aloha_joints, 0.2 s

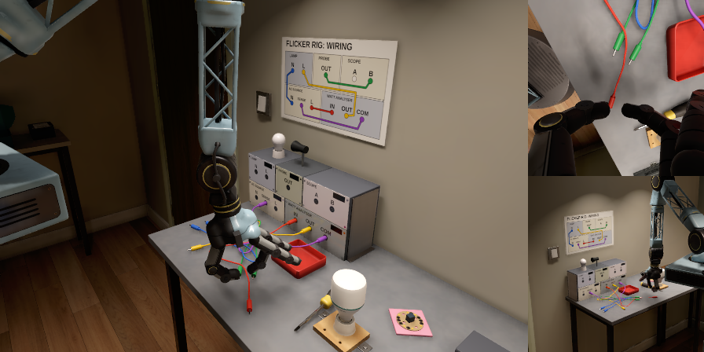R joints 27 49 4 134 21 -14 -13, 490 -197 76, 14 -10 -98, 83 -53 18, 17, tips 0 -21 158, 30 123 159, 0 19 160, -30 123 159. Torso joints 678. Base. Camera -19 -688 620, 71 59 -38, 64 -77 -1
[0.475, 0.861, 0.071, 2.335, 0.362, -0.243, -0.227, 0.11, 0.000, -0.021, 0.158, 0.030, 0.123, 0.159, 0.000, 0.019, 0.160, -0.030, 0.123, 0.159, 0.678, 0.000, 0.000, 0.000]

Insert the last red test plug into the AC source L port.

[0.497, 0.863, 0.081, 2.349, 0.375, -0.262, -0.201, 0.11, 0.000, -0.021, 0.158, 0.030, 0.125, 0.156, 0.000, 0.018, 0.160, -0.030, 0.125, 0.156, 0.678, 0.000, 0.000, 0.000]
